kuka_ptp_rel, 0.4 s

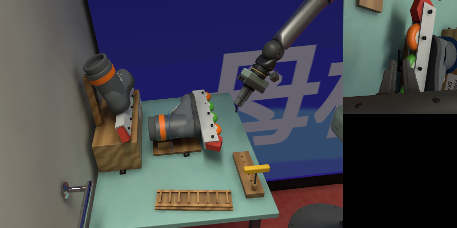R joints 94 48 71 133 -59 10 -91, 465 -157 169, 59 27 -76, 74 18 64, 9. Torso joints 582. Base. Camera 750 792 833, -2 -81 -58, -99 8 -7

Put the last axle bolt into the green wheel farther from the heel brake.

PTP_REL {A1 3.30, A2 2.58, A3 5.63, A4 -3.83, A5 -9.51, A6 7.32, A7 -18.33}
GRIP(0.0)
